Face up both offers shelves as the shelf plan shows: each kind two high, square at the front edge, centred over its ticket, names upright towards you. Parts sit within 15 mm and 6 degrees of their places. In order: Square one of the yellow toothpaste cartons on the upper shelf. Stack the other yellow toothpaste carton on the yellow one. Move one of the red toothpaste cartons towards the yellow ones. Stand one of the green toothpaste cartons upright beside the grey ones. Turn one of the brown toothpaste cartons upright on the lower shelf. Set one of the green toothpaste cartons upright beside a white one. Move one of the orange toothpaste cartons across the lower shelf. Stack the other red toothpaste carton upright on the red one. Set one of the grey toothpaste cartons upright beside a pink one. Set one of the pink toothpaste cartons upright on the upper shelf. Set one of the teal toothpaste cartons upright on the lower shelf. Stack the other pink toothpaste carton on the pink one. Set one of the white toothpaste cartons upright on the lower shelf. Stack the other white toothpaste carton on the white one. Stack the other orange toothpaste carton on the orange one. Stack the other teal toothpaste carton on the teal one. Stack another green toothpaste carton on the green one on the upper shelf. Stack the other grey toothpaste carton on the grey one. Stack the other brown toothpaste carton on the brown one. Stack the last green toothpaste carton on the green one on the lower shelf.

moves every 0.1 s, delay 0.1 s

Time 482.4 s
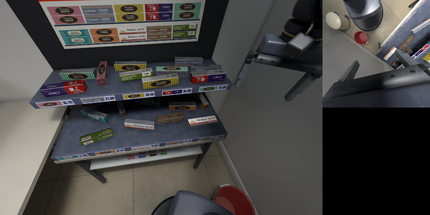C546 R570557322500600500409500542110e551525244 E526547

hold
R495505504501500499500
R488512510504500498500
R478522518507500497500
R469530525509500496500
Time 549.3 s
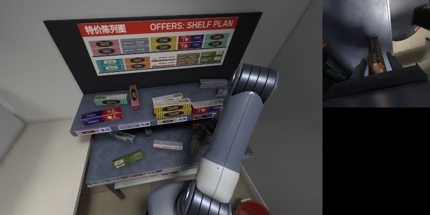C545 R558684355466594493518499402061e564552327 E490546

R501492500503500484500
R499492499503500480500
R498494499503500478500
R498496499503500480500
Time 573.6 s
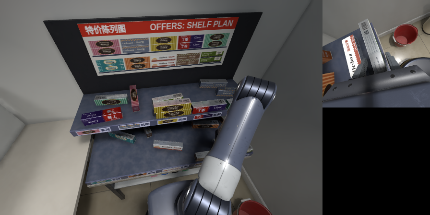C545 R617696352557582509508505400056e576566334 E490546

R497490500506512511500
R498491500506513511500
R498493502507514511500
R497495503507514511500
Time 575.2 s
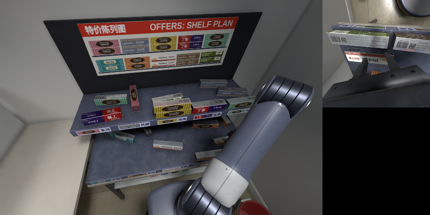C545 R611690360508596526414520454053e583557320 E490546

R497501509511522510500
R498500509511522511500
R499500509512523511500
R499500509512523511500
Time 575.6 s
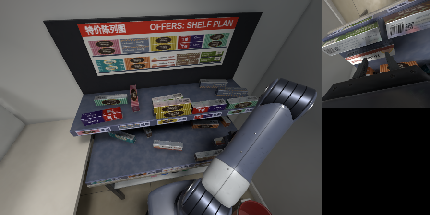C545 R610691365504591541401508492053e586559319 E490546

R499500511513526514500
R499499513514529517500
R500498514515532521500
R502497516517534524500
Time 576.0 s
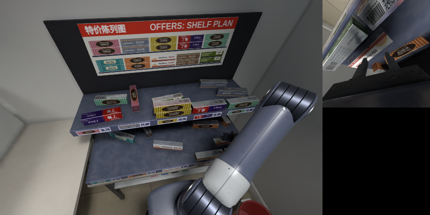C545 R610691370504583556407483532053e589562320 E490546

R505497518516534527500
R506496518515532530500
R506496519513530533500
R508497520511528534500
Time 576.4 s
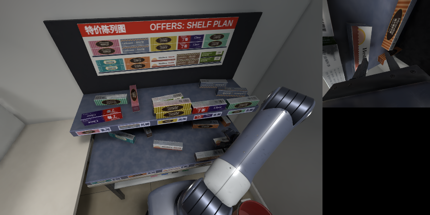C545 R612690378504570572450439561053e593567321 E490546

R509499521509525535500
R510501521508523536500
R511504521507521537500
R512506522505519537500
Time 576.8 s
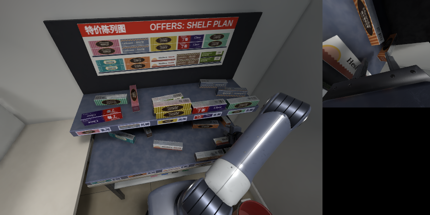C545 R616690388496560580512421560053e597574322 E490546

R512507523503517536500
R512507523502517536500
R512506523500516535500
R512505522497514532500
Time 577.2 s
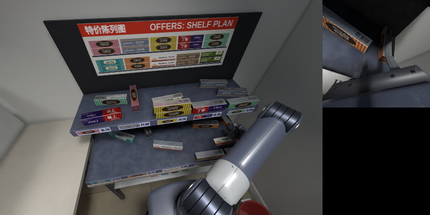C545 R621693398486553584566442548053e601585325 E490546

R510503520496512527500
R507502516496509522500
R505501512496507517500
R505500510496506513500
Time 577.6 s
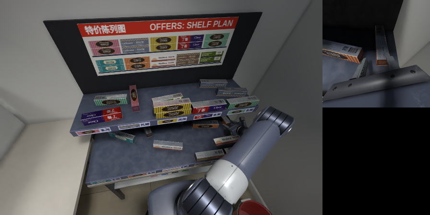C545 R625695406479552583589474538053e603594327 E490546

R504500508497505511500
R503499508497505510500
R503499508496505510500
R504500508496505510500
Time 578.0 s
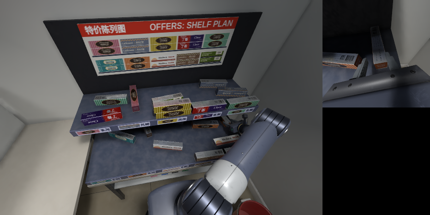C545 R627695410477552582594492532053e603597328 E490546

R502501504498503507500
R500500501
hold
hold
R499509507
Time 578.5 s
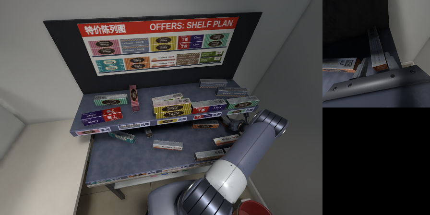C545 R628695412475553581596501529053e603599329 E490546

R499518514500499500500
R497520515
R496516511
R497509506
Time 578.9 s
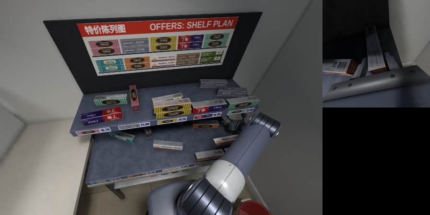C545 R628702417474553581595501530053e602607331 E490546

hold
hold
R499499499500500500460
R499499499500500500460
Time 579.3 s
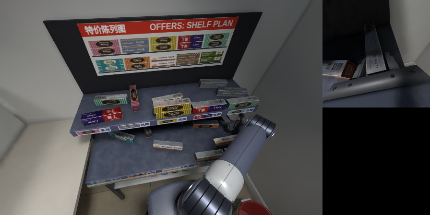C545 R627704419474553581595501530053e602610332 E490546

R500499500500500500460
R500499500500500499460
R499499499500500499490
R499499499500500500490
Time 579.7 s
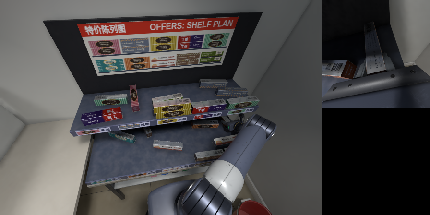C545 R627704419474553581595501530039e602610332 E490546

R499499499500500500490
hold
hold
hold
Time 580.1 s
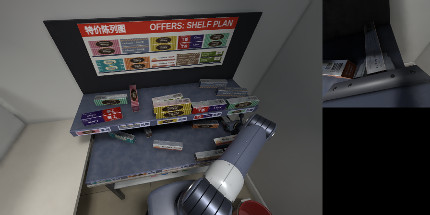C545 R627704419475553581596500530039e602610332 E490546

hold
R499492498
R499484494502499500500
R497480486506498499500
R495481479508497499500
R494483478508497499500
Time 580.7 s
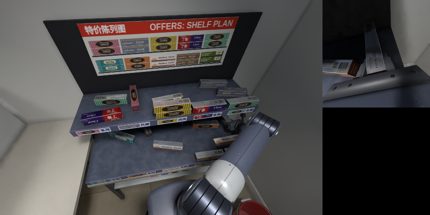C545 R626699416474550582595499531039e603605331 E490546

R495487481506497498500
R496492488503498498500
hold
hold
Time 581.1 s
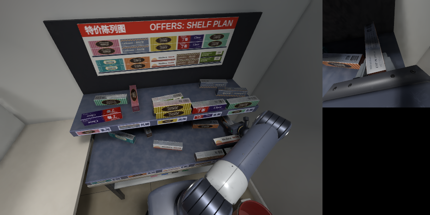C545 R625694408472544585594494534039e605599327 E490546

hold
R493491490503496494500
R484482480505492487500
R475474470507489479500
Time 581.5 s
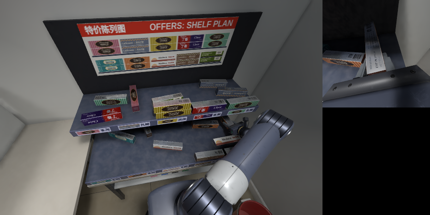C545 R623692405471543585592486538039e604597326 E490546

R467470464507485472500
R461470461505480466500
R457473461503477463500
R456479466501475462500
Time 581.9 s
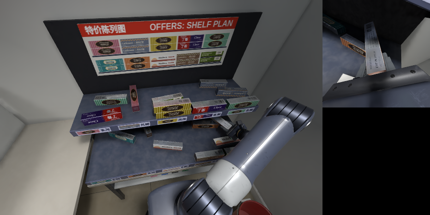C545 R608680390472549582565446554039e600577321 E490546

R456483470498474462500
R457487475496472463500
R458490478496470465500
R459491482495469468500
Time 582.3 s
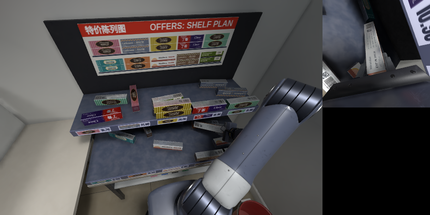C545 R590673377474567570502428570039e586557316 E490546

R460491484494468469500
R461491486494466471500
R461491488493465472500
R462491491493466474500
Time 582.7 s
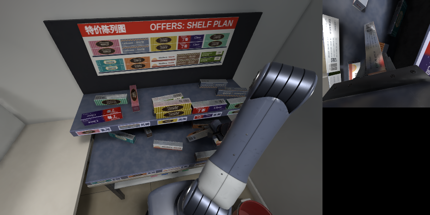C545 R575670371478581554445444563039e569544314 E490546

R463492493494467477500
R468493494495470480500
R471493495495474482500
R475495496496478484500
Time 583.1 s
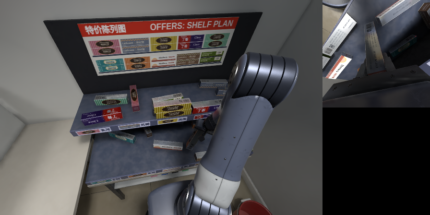C545 R560667367488592537407477528039e553537311 E490546

R478497496497480486500
R480497496498482487500
R482498496499485488500
R484499497499487489500
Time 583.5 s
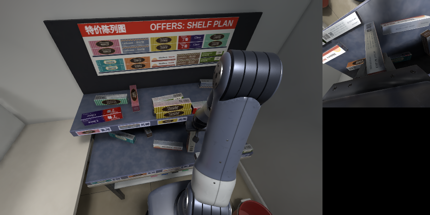C545 R549666365501595531400502496039e543535309 E490546

R485500497499488489500
R486500497500489489500
R486500496500489489500
R485500496500489488500
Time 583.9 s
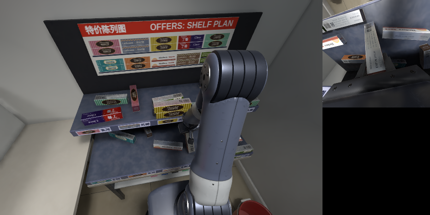C545 R543666364511594531404517480039e537535309 E490546

R483501495500488486500
R478502493499484482500
R473503492499481477500
R468504490498479473500
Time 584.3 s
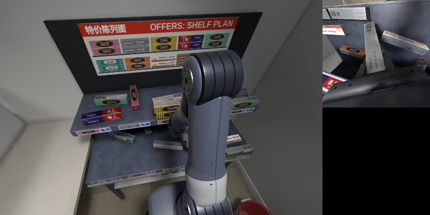C545 R533667361528589535419541458039e528536310 E490546

R464505487496479470500
R459509482491480469500
R454513477486480468500
R451517474482483471500
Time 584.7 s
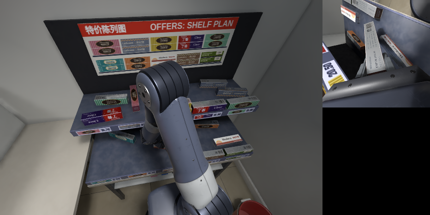C545 R517670355554574540462564434039e504544313 E490546

R450520471480486474500
R449523470478488478500
R449525471478491482500
R449527472478493486500
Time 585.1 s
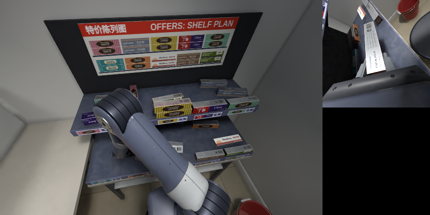C545 R494679342572561533500548412039e477561310 E490546

R450528473478494488500
R453527475480495490500
R459525478483497493500
R467522482486498495500
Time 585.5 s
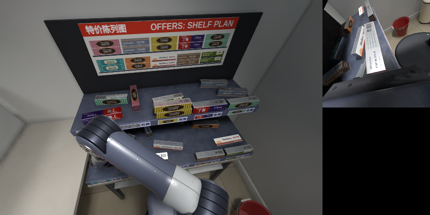C545 R473690330581555522515517403039e461580304 E490546

R477517488490499497500
R488509495494499499500
R497503500
hold
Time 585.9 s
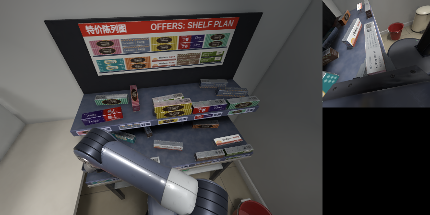C545 R464697326583554517517504402039e455592301 E490546

R501499500
hold
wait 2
R502499500
hold
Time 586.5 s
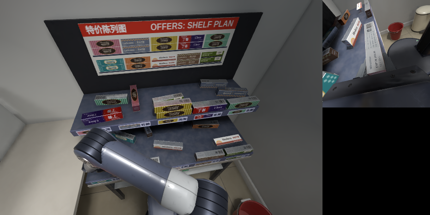C545 R464697326582554517517504402039e455592301 E490546

hold
R501499500
hold
R497502498499500499500
R490508495497500498500
R489513495497500498500
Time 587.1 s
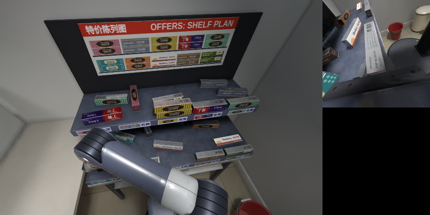C545 R464697326583554516517503402039e455593301 E490546

R494514497498499499500
R498511498
R500506499
R501503500500500500518
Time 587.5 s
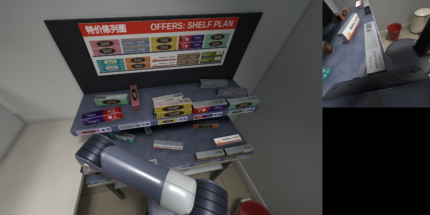C545 R460703324584553515518500402039e453600300 E490546

hold
hold
hold
hold
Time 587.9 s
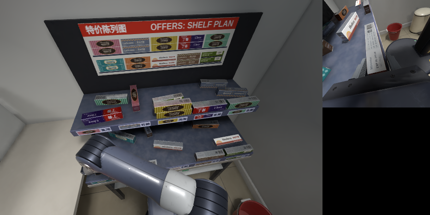C545 R460704324584553515518500402057e453601301 E490546

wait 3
R495489499500500501500
R490477498
R490468497500500502500
R494461498499500503500
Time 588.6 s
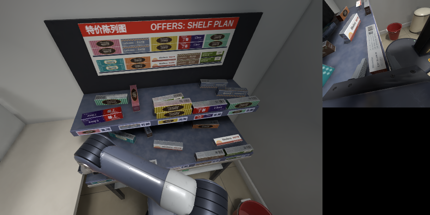C545 R458699324583554515518500402057e453597300 E490546

R495451499499500506500
R494443500498500510510
R493440501497500516500
R493441502495500520500
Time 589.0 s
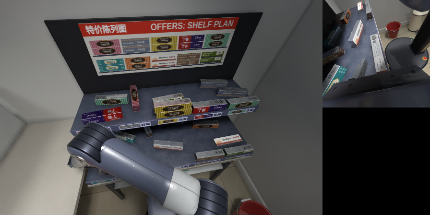C545 R455679323578562514518500402061e460577297 E490546

R491444504494500524500
R489446508494500527500
R488450513494499528500
R487452517494499528500
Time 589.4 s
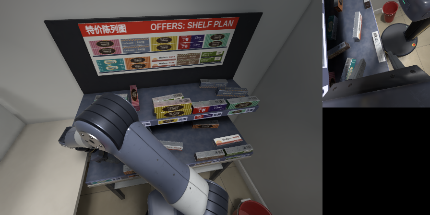C545 R451654325551586508519498402067e480550295 E490546

R486455521494499528500
R484456527494499529500
R484459534494499528500
R482459541494498529500
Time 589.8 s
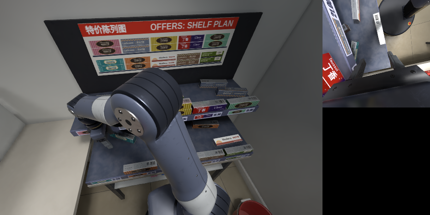C545 R444635334510599499522497402067e500537294 E490546

R481463547494498528500
R482469551495498526500
R484478547496498522500
R486486540497499518500
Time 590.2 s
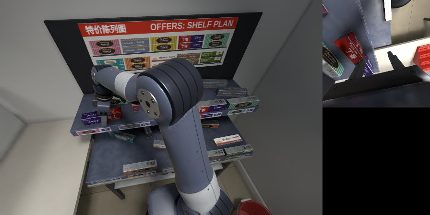C545 R436620351474596491525498403067e507537302 E490546

R489498527498500512500
R492508514499500507500
R496507504
R499502500
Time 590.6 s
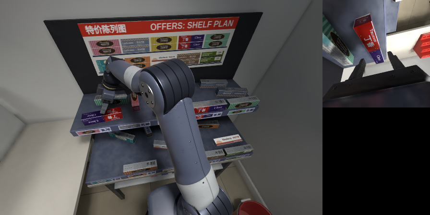C545 R429617367452587486527499404067e506541311 E490546

hold
hold
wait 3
R502499498
hold
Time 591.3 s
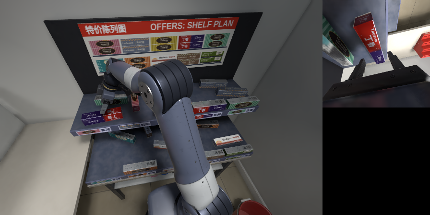C545 R429618367452586486527500404067e506542311 E490546

hold
hold
R497511498
R493522496500499500500
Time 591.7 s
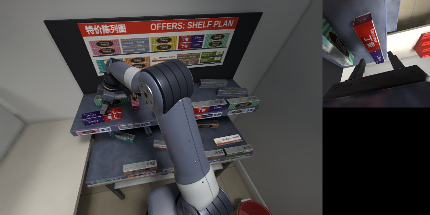C545 R429617367452586486527500404067e506542311 E490546

R491528495
R492528496
R494523497
R496515498
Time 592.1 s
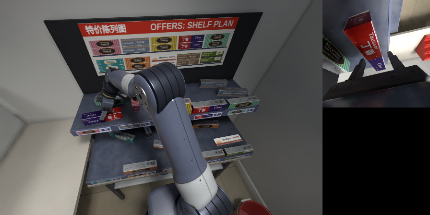C545 R425629365452586485528499404067e502545313 E490546

R498507498
hold
hold
R502499500500500500460
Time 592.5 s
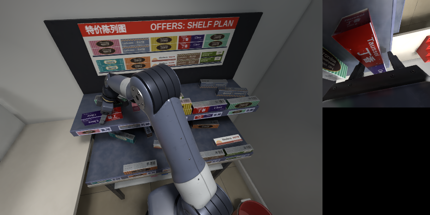C545 R423633365452586486528499404067e500546314 E490546

R502499500500500500460
R501499499500500500460
R501499499500500500460
R501499499500500500460
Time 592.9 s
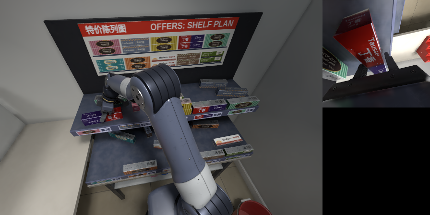C545 R424633365452587486528499404044e500546314 E490546

R502499500500500500490
R502499500500500500490
R501499499500500500490
R501499499
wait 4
R503490500501500498500
R505481500504499496500
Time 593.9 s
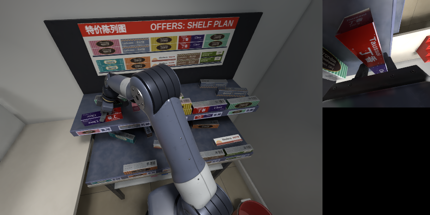C545 R424633365452587485528499404043e500546314 E490546

R508477500508498491500
R512477501511497485500
R514478502514496480500
R516478502516495477500
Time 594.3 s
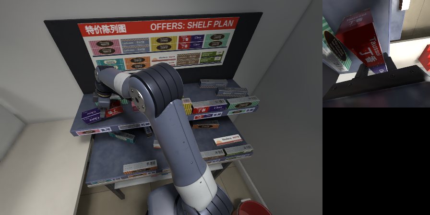C545 R427624366468595496532507405043e501543310 E490546

R518480502516494476500
R518481503516494475500
R518483503515494475500
R517485502515494474500
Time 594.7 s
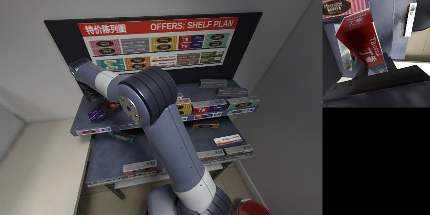C545 R434616367503598518544515411043e497542304 E490546

R518488502514495473500
R517490502513495473500
R516492502512496475500
R514493501510496478500
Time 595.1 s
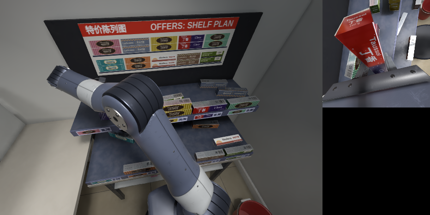C545 R441612368537584539557513419043e490545301 E490546

R511496501508497482500
R509498500506498487500
R505498500503499492500
hold
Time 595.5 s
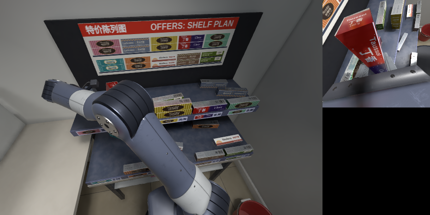C545 R445610369553570549562508422043e485548300 E490546

hold
hold
R504500499503499495500
R507500500505499489500
